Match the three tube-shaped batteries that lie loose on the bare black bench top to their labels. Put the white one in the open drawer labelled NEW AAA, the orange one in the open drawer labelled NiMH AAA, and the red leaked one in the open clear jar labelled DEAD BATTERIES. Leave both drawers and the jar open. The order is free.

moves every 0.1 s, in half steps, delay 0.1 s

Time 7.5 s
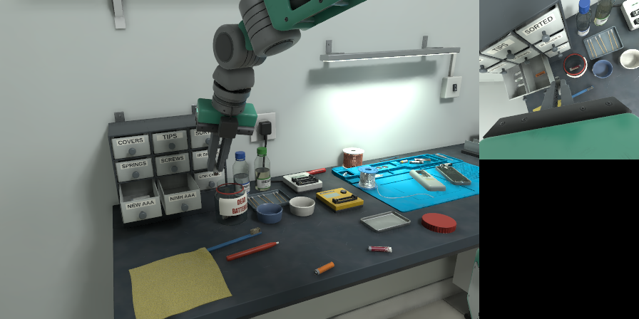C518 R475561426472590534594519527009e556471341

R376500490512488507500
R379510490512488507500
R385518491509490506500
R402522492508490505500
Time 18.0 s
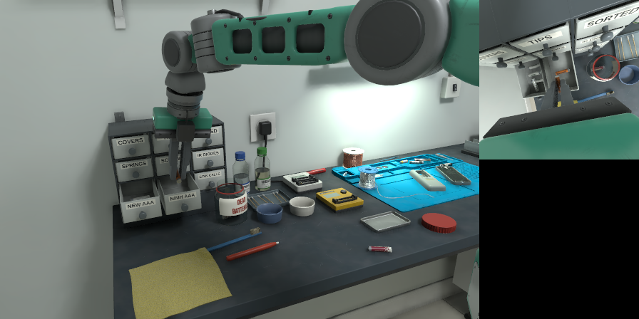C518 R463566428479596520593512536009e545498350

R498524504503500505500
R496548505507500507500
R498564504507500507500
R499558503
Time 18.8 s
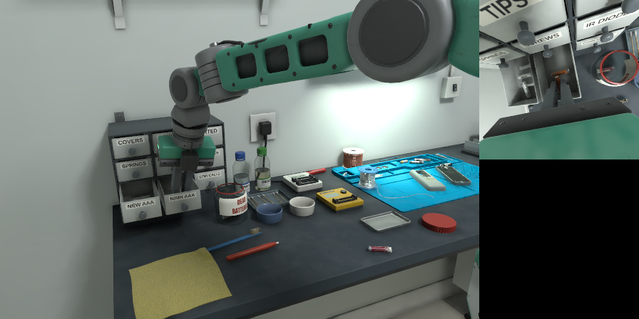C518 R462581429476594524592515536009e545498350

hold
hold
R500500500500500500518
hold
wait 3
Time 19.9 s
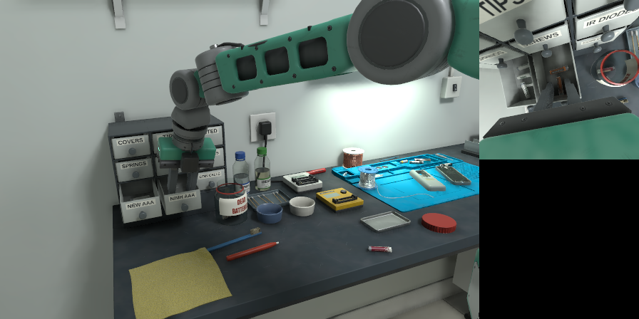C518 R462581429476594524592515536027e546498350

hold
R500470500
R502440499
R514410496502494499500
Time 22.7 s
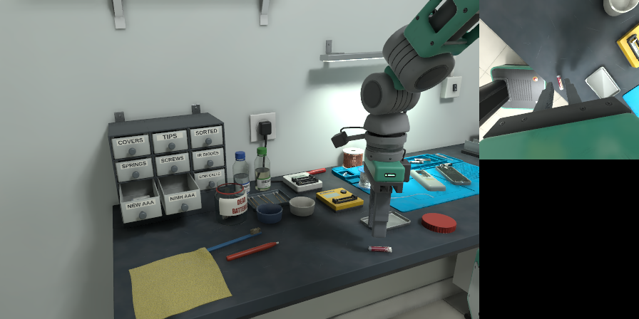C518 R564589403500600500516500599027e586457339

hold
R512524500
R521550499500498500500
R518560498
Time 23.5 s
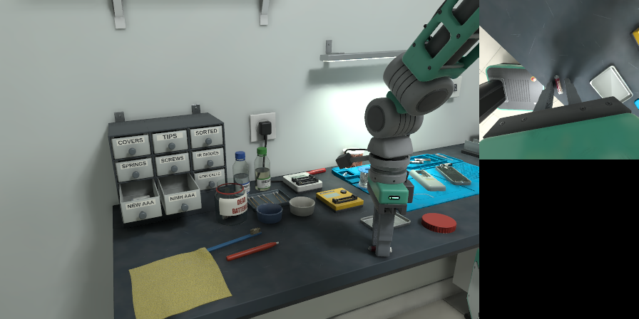C518 R567600403500600500516500599027e586462344

hold
R502500499500500500473
hold
hold
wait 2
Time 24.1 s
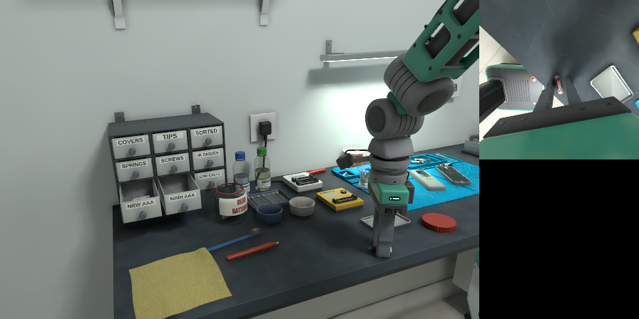C518 R567600403500600500516500599023e586462344

hold
hold
hold
R498488501500502500500
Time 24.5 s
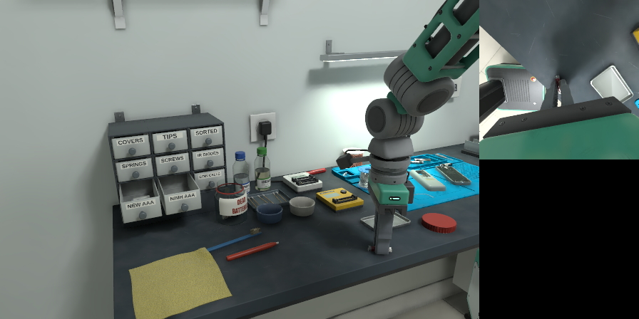C518 R567600403500600500516500599009e586462344

R495466503500504500500
R480440510504508502500
R463422519507514503500
R441418531507518503500
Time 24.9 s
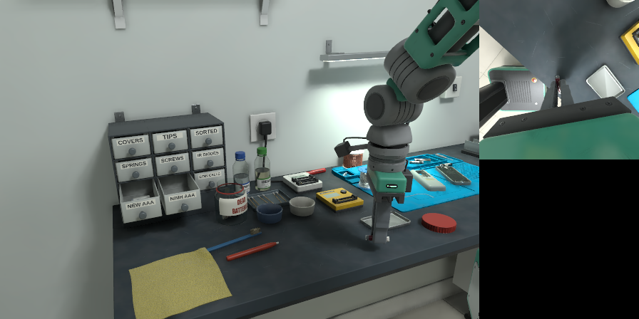C518 R564590405499600503521498598009e586458339

R425424542508520505500
R410436549506520506500
R401448553507522507500
R393460555507522507500
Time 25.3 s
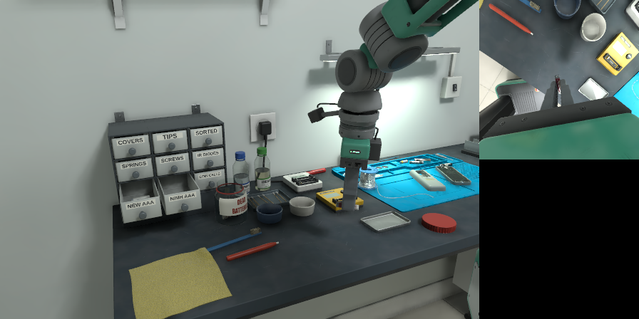C518 R545576415497600508537494593009e582457338

R389470557505522508500
R389478557504522507500
R389482557503522508500
R388488556503520508500
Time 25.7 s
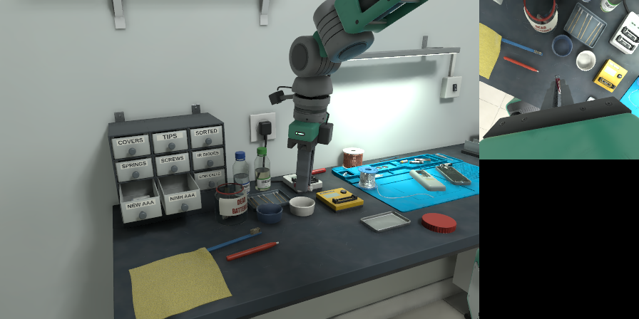C518 R526572424495599511549493587009e572464345

R387492557504520509500
R389498557503520508500
R389502557503522508500
R399506554502520506500
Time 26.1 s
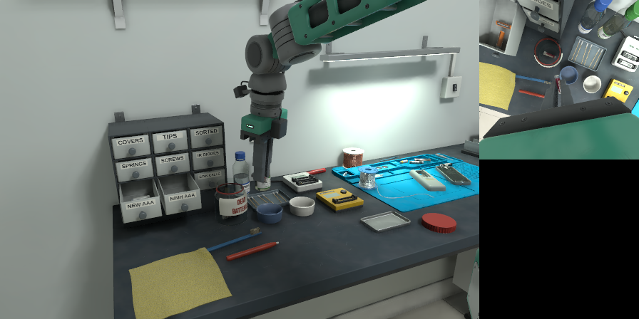C518 R504571435492599513561495579009e561480353

R417510544502514506500
R445508529500508504500
R474504515
R493500504501502502500
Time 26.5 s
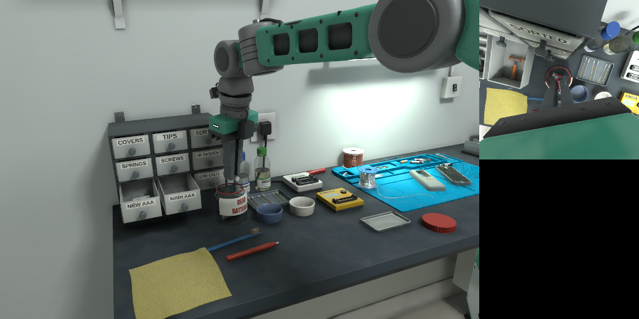C518 R491572442490599513567497574009e554498359

hold
hold
hold
hold
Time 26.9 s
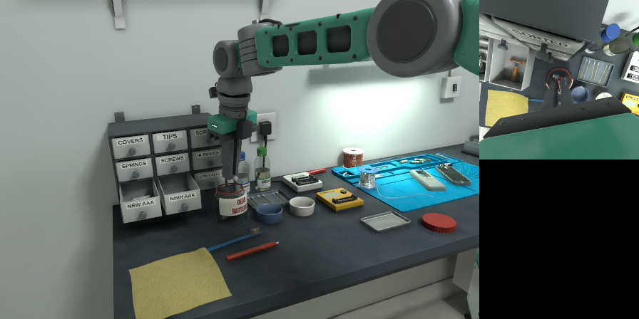C518 R491572442490599514567496574009e554497358

R499516503
R497534507
R497552507
R497554507
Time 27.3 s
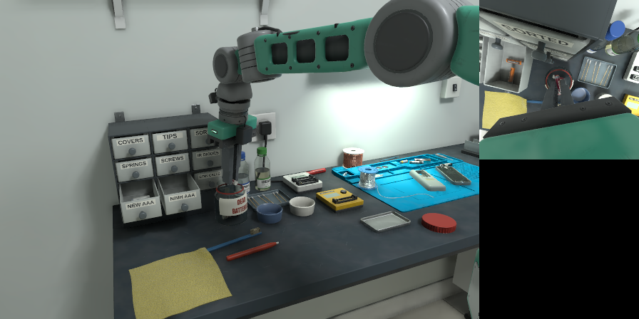C518 R491578442490599513567497574009e554502360

R495554508
R493554512
R492556510
R494554509
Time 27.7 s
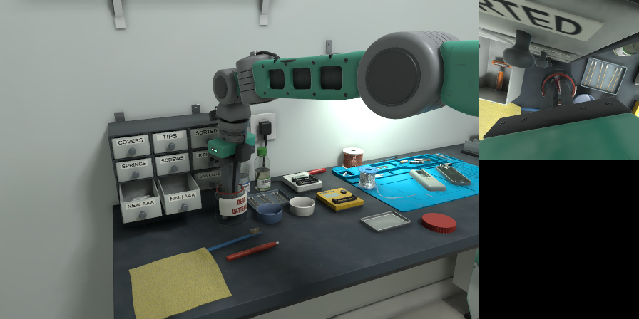C518 R490589444490599513567497574009e553513361

R496546505
R498536504501500502500
R498518501
hold
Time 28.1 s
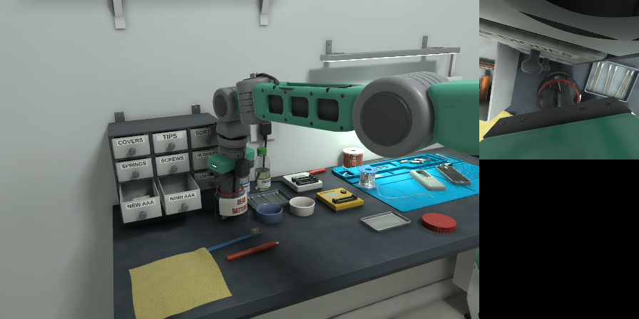C518 R489596445490598514567497574009e553522361

hold
hold
hold
R500500500500500500510
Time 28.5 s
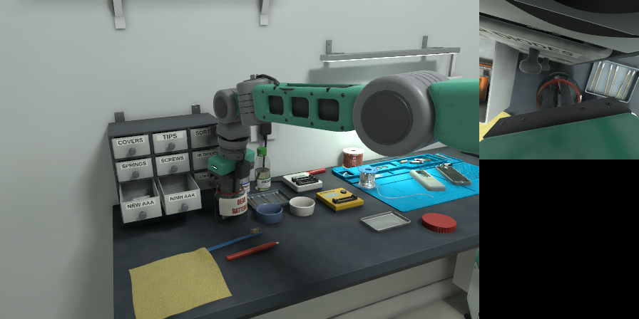C518 R489596445490598514567497574009e553521361

R500500500500500500503
R500490500
R502468499
R505448497
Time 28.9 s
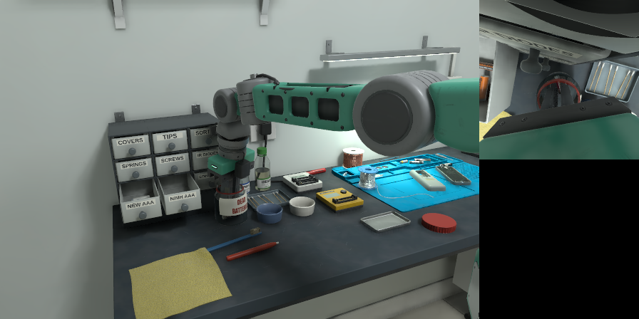C518 R489594445490599514567497574012e553519361

R506438494
R506440491
R506442491
R508442490
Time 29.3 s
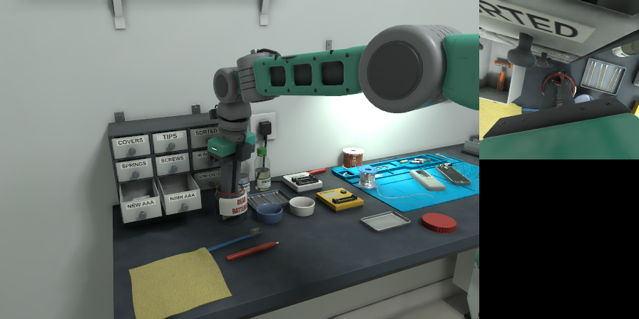C518 R491581443489598514567497574012e554505360

R507442493
R504454495
hold
Re498490504
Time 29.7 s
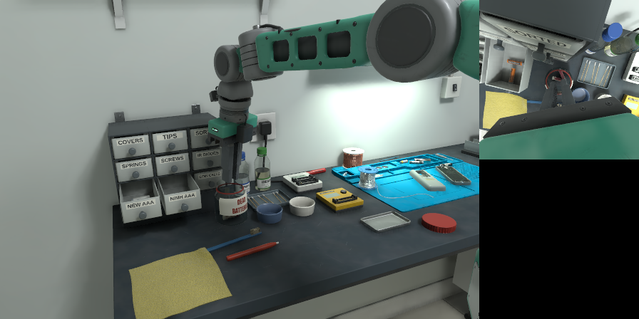C518 R491574442489598514567497574012e554498359

R500500500
hold
hold
R511478474500500500540
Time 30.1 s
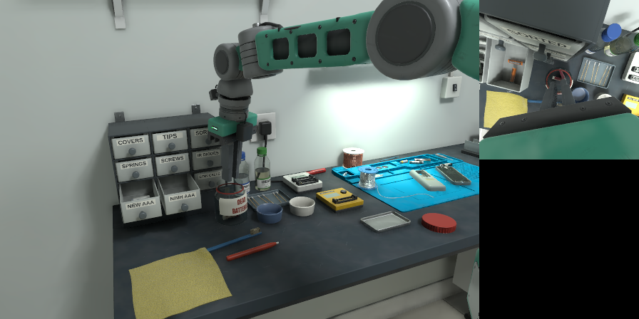C518 R491574442490598514567497574012e554498359

R525458446500500500540
R538442418500500500540
R546456406499500498540
R546470409499500498540
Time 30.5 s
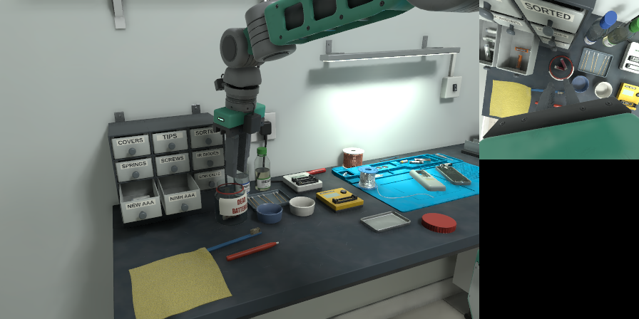C518 R497565429489598514567496574032e560474349

R541478416499500498538
R529488445
R513496475
hold
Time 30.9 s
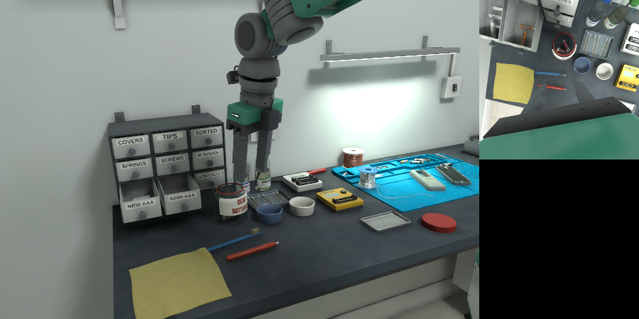C518 R503562417490598514567496574068e566463340

hold
hold
hold
hold
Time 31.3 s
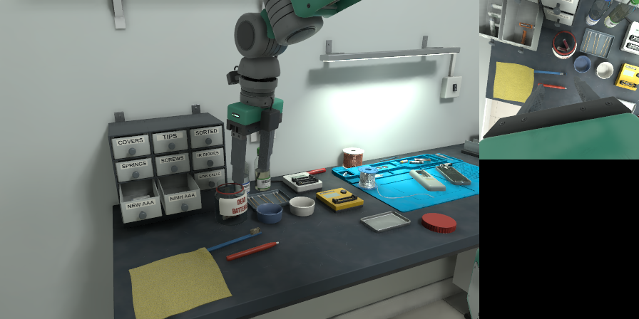C518 R503562417490599514567496574070e566464340

hold
hold
hold
hold
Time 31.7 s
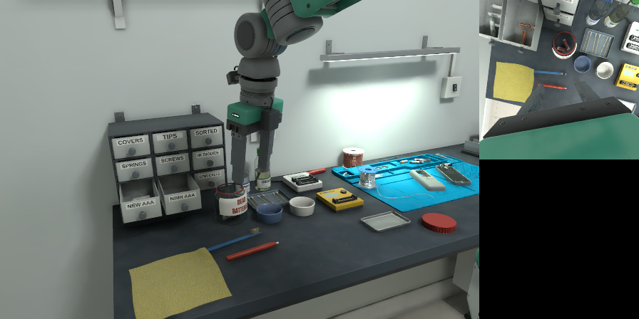C518 R503562418490599514567496574070e566464340

hold
hold
hold
hold
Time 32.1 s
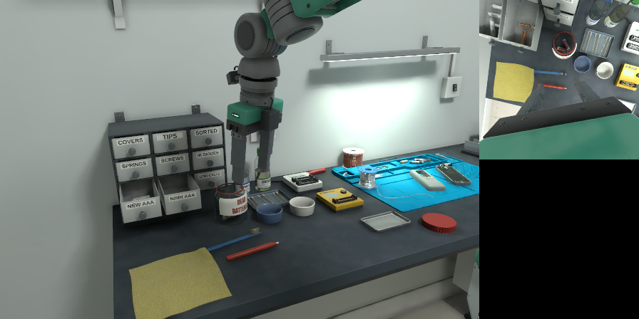C518 R503562418490599514567496574070e566464340

done
